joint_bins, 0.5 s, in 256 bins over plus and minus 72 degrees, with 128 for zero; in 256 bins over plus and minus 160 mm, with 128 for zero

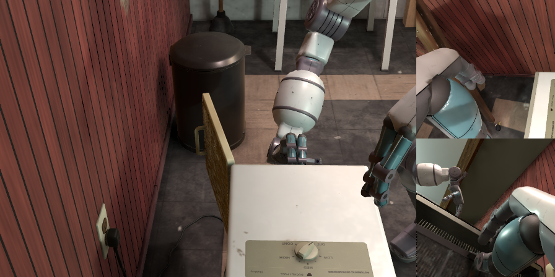R joints 31 42 -40 83 16 76 17, 517 -183 533, 64 77 1, 0 -1 100, 15, tips 22 41 153, 30 76 154, 6 76 154. L joints 94 52 -45 126 51 -97 55, 695 208 895, 0 0 -100, -100 0 0, 119, tips 22 14 152, 30 -130 154, 6 -130 154. Torso joints 269. Camera 1285 556 1436, -45 -66 -60, -81 59 -4

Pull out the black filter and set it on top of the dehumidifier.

132 124 127 126 126 125 128 30 128 129 128 128 128 128 128 128 128 128 128 128 128 128 128 128 255 128 128 128 128 128 128 128 128 128 128
